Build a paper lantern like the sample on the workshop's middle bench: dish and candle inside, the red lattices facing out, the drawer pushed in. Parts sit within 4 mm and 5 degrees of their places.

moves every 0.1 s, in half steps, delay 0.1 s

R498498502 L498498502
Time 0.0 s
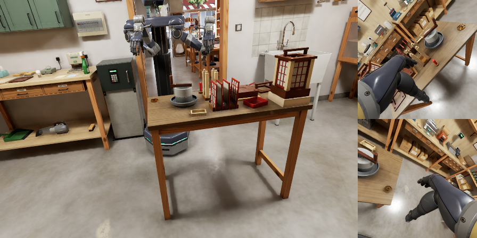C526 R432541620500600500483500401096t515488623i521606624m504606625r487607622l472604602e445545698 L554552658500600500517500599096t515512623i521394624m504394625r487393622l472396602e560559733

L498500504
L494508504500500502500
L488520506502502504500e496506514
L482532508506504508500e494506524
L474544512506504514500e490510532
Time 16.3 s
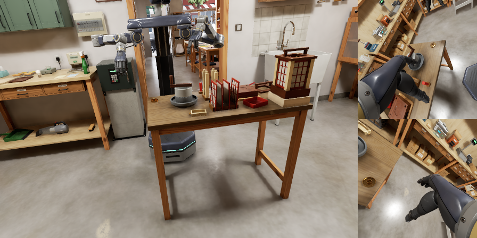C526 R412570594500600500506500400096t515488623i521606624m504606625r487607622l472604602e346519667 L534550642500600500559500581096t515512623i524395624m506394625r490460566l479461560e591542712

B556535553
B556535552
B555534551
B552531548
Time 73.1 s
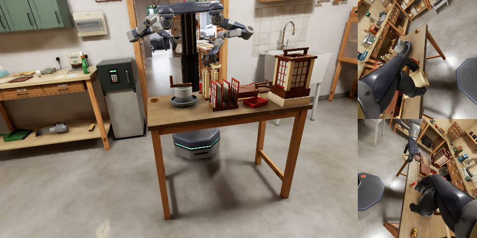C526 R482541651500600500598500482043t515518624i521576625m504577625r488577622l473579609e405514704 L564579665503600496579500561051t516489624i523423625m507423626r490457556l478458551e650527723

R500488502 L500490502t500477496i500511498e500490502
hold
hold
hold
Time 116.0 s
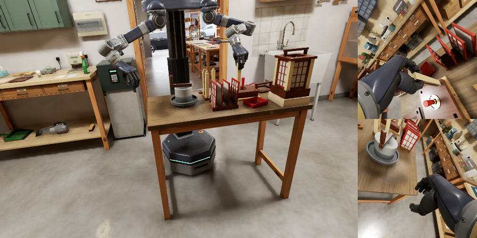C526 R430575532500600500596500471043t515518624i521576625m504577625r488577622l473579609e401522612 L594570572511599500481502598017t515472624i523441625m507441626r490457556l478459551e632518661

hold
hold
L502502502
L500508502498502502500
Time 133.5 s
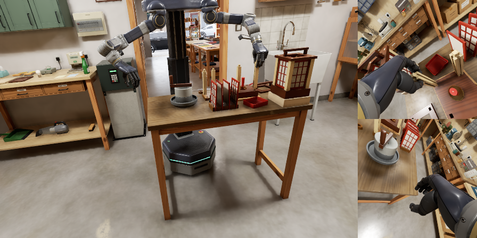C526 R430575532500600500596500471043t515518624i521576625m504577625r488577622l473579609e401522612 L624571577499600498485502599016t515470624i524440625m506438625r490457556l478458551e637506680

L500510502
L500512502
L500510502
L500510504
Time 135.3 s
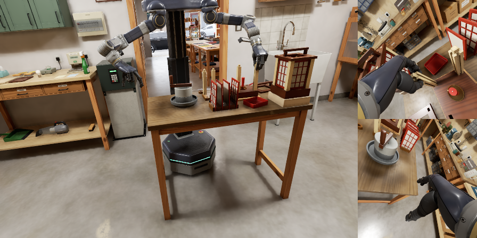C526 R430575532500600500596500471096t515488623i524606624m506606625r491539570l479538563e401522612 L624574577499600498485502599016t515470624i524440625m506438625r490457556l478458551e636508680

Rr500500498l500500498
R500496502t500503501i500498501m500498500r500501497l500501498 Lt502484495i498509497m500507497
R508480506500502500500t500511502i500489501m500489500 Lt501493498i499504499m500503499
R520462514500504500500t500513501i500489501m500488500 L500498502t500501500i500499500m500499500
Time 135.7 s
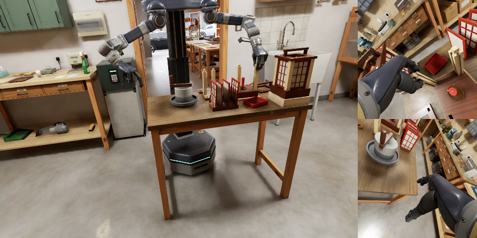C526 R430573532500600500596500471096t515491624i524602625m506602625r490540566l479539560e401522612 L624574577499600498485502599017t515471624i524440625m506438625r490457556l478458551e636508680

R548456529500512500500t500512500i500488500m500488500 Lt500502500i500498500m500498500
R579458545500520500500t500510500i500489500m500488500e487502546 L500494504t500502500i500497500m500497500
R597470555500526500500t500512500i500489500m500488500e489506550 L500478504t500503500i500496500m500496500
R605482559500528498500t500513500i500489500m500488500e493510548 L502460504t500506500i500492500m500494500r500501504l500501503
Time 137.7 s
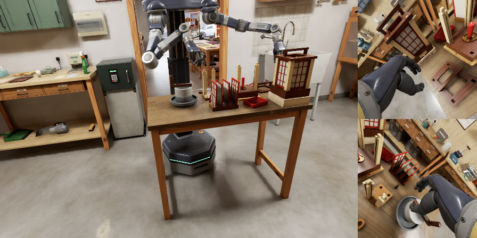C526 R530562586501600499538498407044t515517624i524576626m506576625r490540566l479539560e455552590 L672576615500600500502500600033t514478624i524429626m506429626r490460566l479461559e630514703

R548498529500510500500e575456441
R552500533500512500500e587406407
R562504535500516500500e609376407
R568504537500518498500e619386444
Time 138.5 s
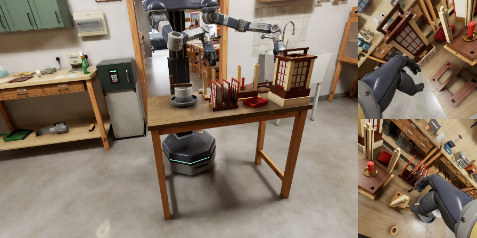C526 R557569601500600497515497401044t515517624i524576626m506576625r490540566l479539560e498523574 L672576615500600500502500600033t514478624i524429626m506429626r490460566l479461559e630514703

R502530502e508490500
R496512498e502496500
R496502500500500500500
R498498502
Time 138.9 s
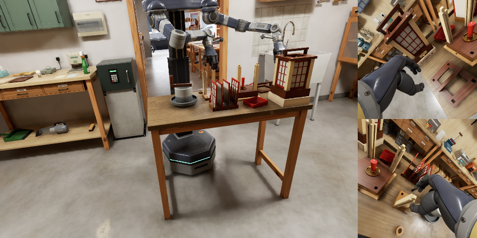C526 R557573601501600497514497401044t515517624i524576626m506576625r490540566l479539560e499521574 L672575615500600500502500600033t514478624i524429626m506429626r490460566l479461559e630514703

hold
hold
L496496500
R494500500 L494494500
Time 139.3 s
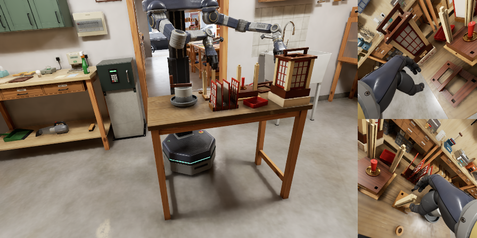C526 R558573602501600497514497401044t515517624i524576626m506576625r490540566l479539560e499521574 L672575615500600500502500600033t514478624i524429626m506429626r490460566l479461559e630514703

hold
L496498502
hold
hold
R496512500t500505500i500494500m500495500
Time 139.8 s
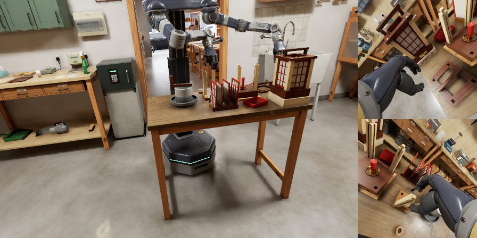C526 R557573601501600497514497401044t515517624i524576626m506576625r490540566l479539560e499522574 L671575615500600500502500600033t514478624i524429626m506429626r490460566l479461559e630514703

R496524500502500500500
R496530502t500505500i500494500m500495500
R496532502t500504500i500494500m500495500
R496530500t500504500i500494500m500495500
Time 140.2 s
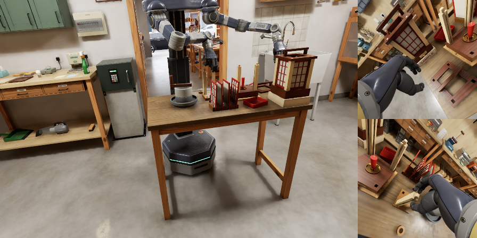C526 R557579601500600498514498401032t515523624i524569626m506570625r490540566l479539560e497525575 L671575615500600500502500600033t514478624i524429626m506429626r490460566l479461559e630514703

R496526500t500504500i500494500m500495500e498506502
R496516502t500504500i500494500m500495500e500500500
Rt500504500i500494500m500495500
Rt500505500i500494500m500495500
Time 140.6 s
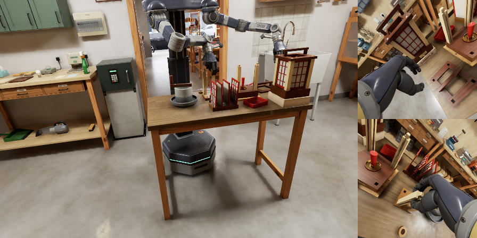C526 R557583601500600498514498401021t515527624i524562626m506564625r490540566l479539560e497525575 L671575615500600500502500600033t514478624i524429626m506429626r490460566l479461559e630514703

R498498500t499500500i500498499m500495500
Rt500501500i500497499m501500500
Rt501510497i499494498m500498498r500501499l500500499
Rt502518495i498491498m500495497r500500497l501500497
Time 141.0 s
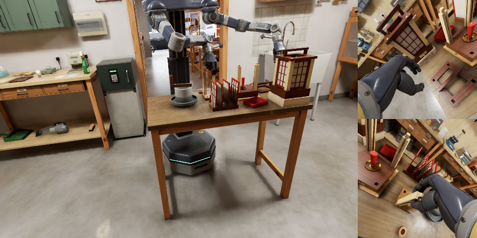C526 R557583601500600498514498401019t515527625i524559626m507562625r490540566l478539560e497525575 L671575615500600500502500600033t514478624i524429626m506429626r490460566l479461559e630514703

Rt502523493i498489496m499491496
Rt502521494r500500497l501501497
Ri498488496r500500497l501500497
R498494502
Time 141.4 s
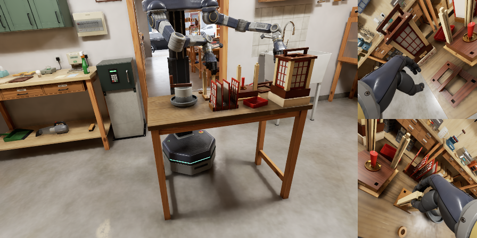C526 R557583601500600498514498401016t515529624i524559626m506561625r491540562l479540556e497525575 L671575615500600500502500600033t514478624i524429626m506429626r490460566l479461559e630514703

R498476502r500500497l500500498
R500456502500498500500
R512436502500490500500r499500497l500500498
R528424504500478500500e518454488
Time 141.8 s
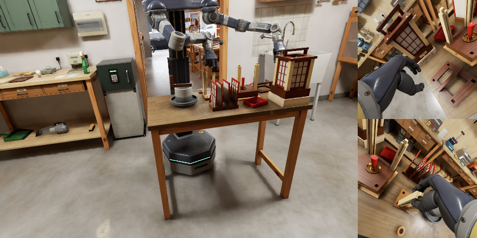C526 R558574601500600498518498402016t515529624i524559626m506561625r491540559l479540554e498522574 L671575615500600500502500600033t514478624i524429626m506429626r490460566l479461559e630514703

R552434507500460500500r500501498l500501498e520444488
R574450507500444500500e516448490
R584466507500438498500e510456492
R584478507500436498500r499501499l500501499
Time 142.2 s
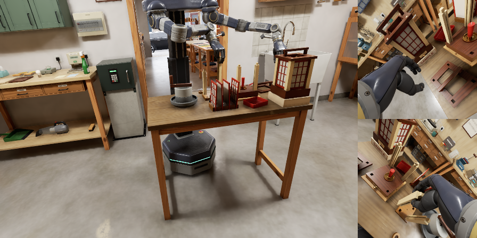C526 R573563603501600499553498415016t515529624i524559626m506561625r491541557l479540552e502511572 L671575615500600500502500600033t514478624i524429626m506429626r490460566l479461559e630514703

R584486507500436498500
R584490509500436498500
R584490509500436498500t503521494r500502499l500501500e514484504
R586492507500436498500e520484508
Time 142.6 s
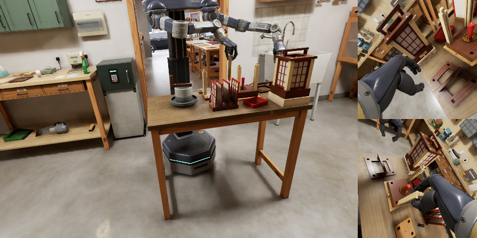C526 R592560605501600499586499450016t515529624i524559626m506561625r490542556l478542551e504507572 L671575615500600500502500600033t514478624i524429626m506429626r490460566l479461559e630514703

R586496507500436498500e526492514
R584500507500438498500e532502522
R580510507502440498500e538512530
R574522507502444498500e543522541
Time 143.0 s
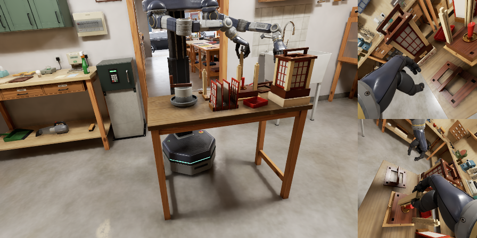C526 R611560606501600500600499495016t515529625i524559626m506561625r490543556l478542551e511506577 L671575615500600500502500600033t514478624i524429626m506429626r490460566l479461559e630514703

R550534505500462496500e536528536
R522540502500480498500
R504530500
hold
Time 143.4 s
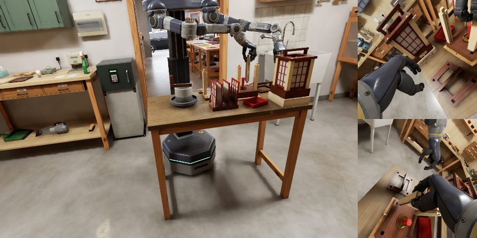C526 R619567607502600501599498514016t515529625i524559626m506561625r490543556l478542551e517511583 L672575615500600500502500600033t514478624i524429626m506429626r490460566l479461559e630514703

hold
R496498500500500498500
hold
R498500502t504521493i497487495
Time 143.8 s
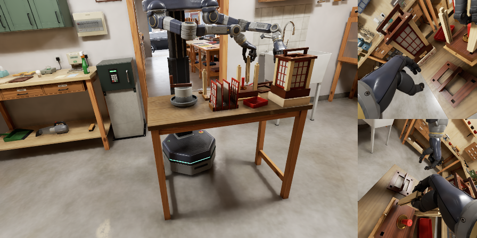C526 R619568607503600501599497514016t515529625i524559626m506561625r490543556l478542551e516511583 L671575615500600500502500600033t514478624i524429626m506429626r490460566l479461559e630514703

R498504502500504502500
R500506502502506502500
R500508500504506502500
R500510502502506502500
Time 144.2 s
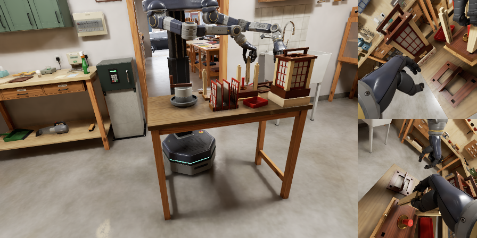C526 R620569607501600502599499511016t516529625i523559626m506561625r490543556l478542551e517512584 L671575615500600500502500600033t514478624i524429626m506429626r490460566l479461559e630514703

R498510502
R498510502500502500500
R496508500
R496508502
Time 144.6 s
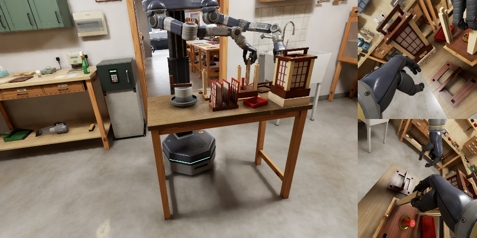C526 R620572607500600502600499508016t516529625i523559626m506561625r490543556l478542551e518513585 L671575615500600500502500600033t514478624i524429626m506429626r490460566l479461559e630514703

R496510500
R498510502
R498508502
hold
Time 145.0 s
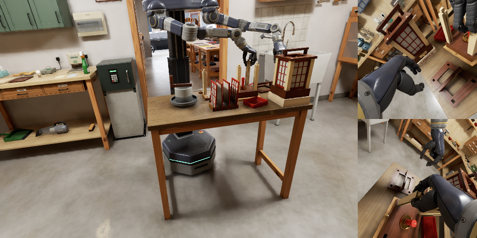C526 R620574607500600502600499509016t516529625i523559626m506561625r490543556l478542551e518514585 L671575615500600500502500600033t514478624i524429626m506429626r490460566l479461559e630514703

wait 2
Rt501511497i499494498m500496499
R496496500t499500500i500499500m500499500
Rt500498500i500501500m500501500
R498492502t500498500i500503500m500503500
R498476502t501497500i500504500m500504500
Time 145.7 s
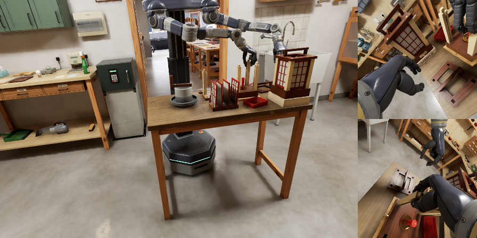C526 R620574607500600502600499508020t515526625i524561626m506562625r490543556l478542551e518514585 L671575615500600500502500600033t514478624i524429626m506429626r490460566l479461559e630514703

R494458502t500494500i500511500m500508500r500499502l500499501
R478444500t500490499i500515499m500512500r500497503l501498505e488470478
R458440497t499493499i500511499r500498506l500499503e470468464
R424454493500498500500r500499504l501498505e441480447
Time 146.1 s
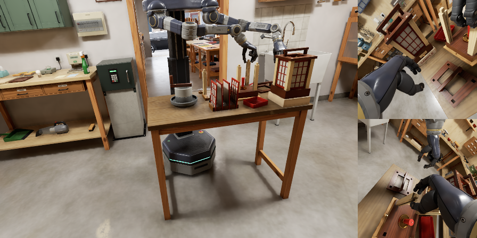C526 R617564607501600502600499508039t515519624i524574626m506572625r490541558l478540554e514508580 L672575615500600500502500600033t514478624i524429626m506429626r490460566l479461559e630514703

R392472491500496500500t500499500m500502500l501499504e417492439
R378490490r500500502e403502443
R376498490500498500500r500500502l500500502e399508453
R376504490500496500500r500500502l500500502e394510463
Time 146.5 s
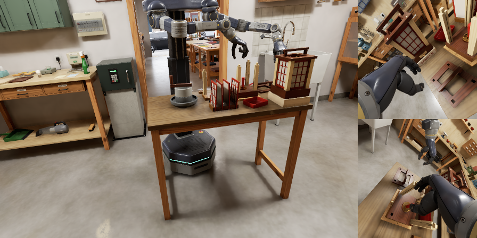C526 R595559604502600502599498510044t515517624i524576625m506576625r490540562l479539558e493508567 L671575615500600500502500600033t514478624i524429626m506429626r490460566l479461559e630514703

R378506492r500500502e392510473
R380508492498498500500r500500502e390510483
R380508490498496500500r500500502e384508491
R382512491e382508501
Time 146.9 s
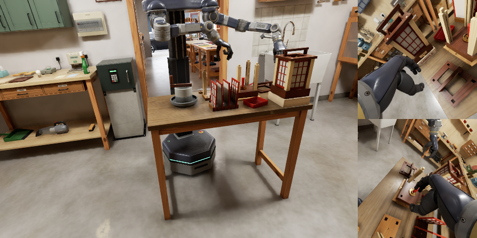C526 R569560602503600500599497512044t515517624i524576625m506576625r490540565l479539560e467510563 L671575615500600500502500600033t514478624i524429626m506429626r490460566l479461559e630514703

R386518493500498502500e382508511
R398530493500498502500e392510521
R414542495500496500500e410514529
R446546497
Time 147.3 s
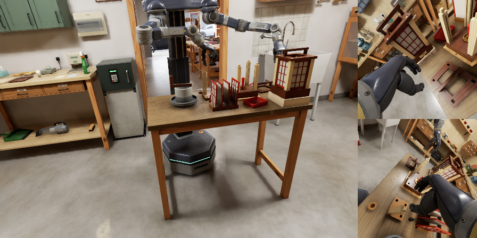C526 R546566599503600500599497514044t515517624i524576625m506576625r490540566l479539560e443513567 L671575615500600500502500600033t514478624i524429626m506429626r490460566l479461559e630514703

R478542500
R496526500
hold
R498500500
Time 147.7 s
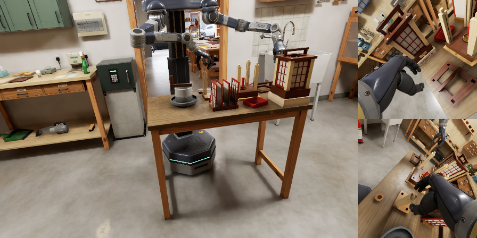C526 R541573599503600501599497515044t515517624i524576625m506576625r490540566l479539560e440516569 L671575615500600500502500600033t514478624i524429626m506429626r490460566l479461559e630514703

hold
R496502502t500504500i500496500m500496500
R498512500t500505500i500495500m500495500
R498524498500502502500i500495500m500495500
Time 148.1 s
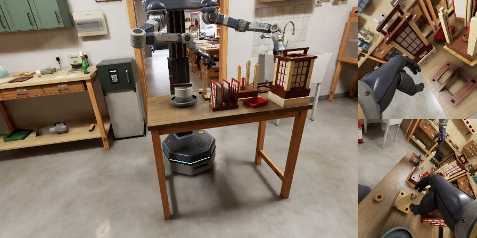C526 R541574599503600500599497515040t515519624i524574625m506574625r490540566l479539560e440516569 L671575615500600500502500600033t514478624i524429626m506429626r490460566l479461559e630514703

R498530500t500504500i500495500m500495500
R498530502t500504500i500495500m500495500
R496530500i500495500m500495500
R496526500t500504500i500495500m500495500
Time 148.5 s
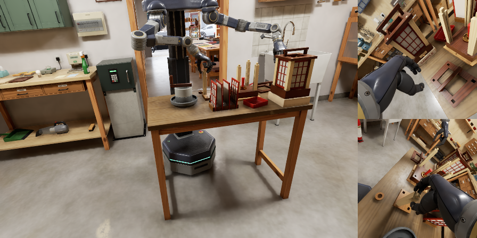C526 R541580599501600500599498514029t515524624i524568625m506568625r490540566l479539560e441520571 L671575615500600500502500600033t514478624i524429626m506429626r490460566l479461559e630514703

R496514502t500504500i500495500m500495500
Rt500504500i500495500m500495500
Rt500504500i500495500m500495500
Rt500499500i500495500m501500500
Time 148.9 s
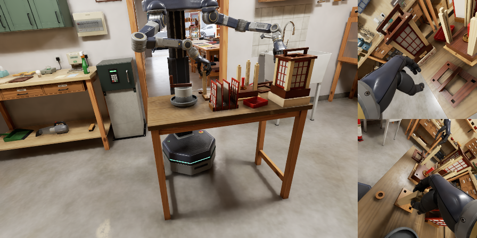C526 R541583599502600500599498514020t515527624i524562626m506562625r490540566l479539560e440521571 L671575615500600500502500600033t514478624i524429626m506429626r490460566l479461559e630514703

Rt500505499i500498499m500498499
Rt501514496i499496498m500495497r500500498l500500498
Rt502521494i498493497m499492496r500500497l501500497
Rt502520494i498491497m499491496
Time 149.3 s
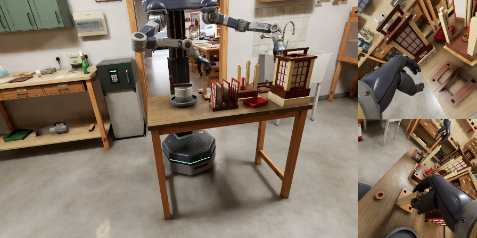C526 R541583599502600500599498514018t515528624i524561625m506561625r490540565l478539559e440521571 L671575615500600500502500600033t514478624i524429626m506429626r490460566l479461559e630514703

Ri499490497m499490496r500500497l501501497
Rr500500497
R498496502t501519494l500500498
R498478502r500500497l500500498
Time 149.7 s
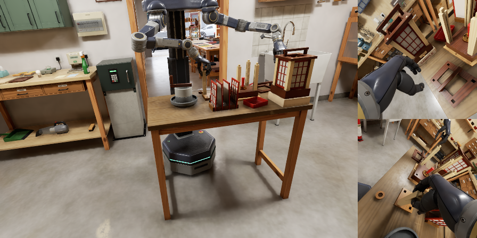C526 R541583599502600500599498514017t516529624i524561625m506561625r490540561l479540555e440521571 L671575615500600500502500600033t514478624i524429626m506429626r490460566l479461559e630514703

R502458500e506472486
R518442502r500501497l500501498e526468478
R540434505e550472475
R566442507l500501498e578480473
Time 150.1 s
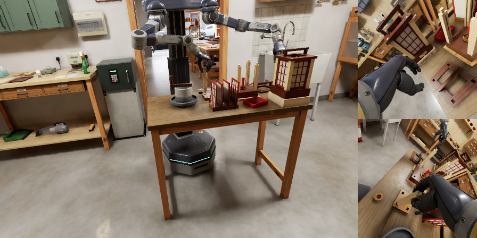C526 R544573599502600500599498514017t515529624i524561625m506561625r490541558l479541553e446515567 L671575615500600500502500600033t514478624i524429626m506429626r490460566l479461559e630514703

R586456509r499501499e598484475
R594466509e604488483
R596472509e602488491
R594478509m500491497r500501499l500501499e598488499
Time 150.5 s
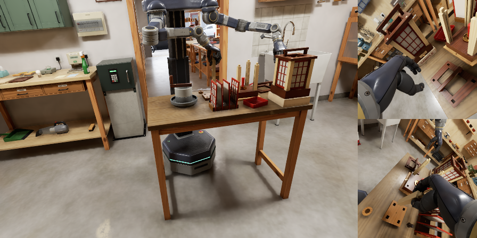C526 R564564600501600501599499514017t515529624i524561625m506561625r490542557l478541552e468512563 L672575615500600500502500600033t514478624i524429626m506429626r490460566l479461559e630514703

R592484509e594490507
R588498509e586498515
R580512507e578506521
R552526505498500496500e548510517
